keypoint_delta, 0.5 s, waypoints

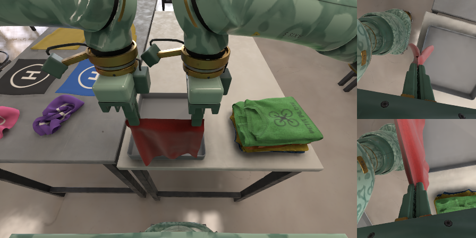R 39 270 195, 0 100 -10, 0 10 100, 2. L -95 268 196, 0 99 -11, -1 11 99, 2. Base. Head 0 54. Camera 516, 0 81 59, 100 0 0

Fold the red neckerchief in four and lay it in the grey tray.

R486529476501498490501500481 L485530477500499483500498492 B500500500
